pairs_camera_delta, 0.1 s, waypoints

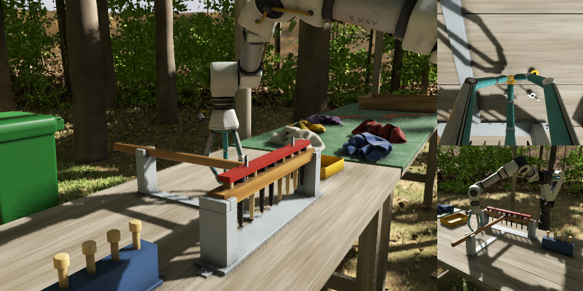R 19 97 1102, 3 98 21, 90 -11 42, 16, tips 0 -13 199, 15 8 200, -11 7 200. Base. Camera 369, -1 -98 -21

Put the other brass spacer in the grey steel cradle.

position x=-5 y=+27 z=+10 rotation rx=+0.3 ry=-0.1 rz=+0.6 grip=-15 thumb thumb_x=+0 thumb_y=+6 thumb_z=-2 index index_x=-11 index_y=-5 index_z=-3 middle middle_x=+9 middle_y=-3 middle_z=-3 | base forward=+0 left=+0 turn_left=+0.0
